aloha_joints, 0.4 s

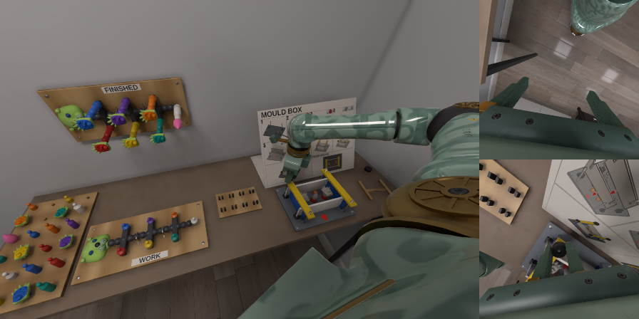R joints 58 84 -72 113 104 -87 -153, 362 -437 90, -1 0 -100, 47 -88 0, 25. L joints 14 117 -46 135 98 -50 130, 252 436 130, 2 -2 -100, -99 13 -2, 110. Torso joints 341. Base. Head -36 44. Camera 131 -48 581, 58 -42 -70, -59 -81 0
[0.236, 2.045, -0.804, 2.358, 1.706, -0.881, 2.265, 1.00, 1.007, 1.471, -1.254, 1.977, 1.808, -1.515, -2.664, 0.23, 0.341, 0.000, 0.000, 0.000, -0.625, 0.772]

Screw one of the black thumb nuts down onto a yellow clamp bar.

[0.236, 2.045, -0.803, 2.358, 1.706, -0.882, 2.266, 1.00, 1.003, 1.469, -1.252, 1.973, 1.806, -1.512, -2.457, 0.00, 0.341, 0.000, 0.000, 0.000, -0.625, 0.772]
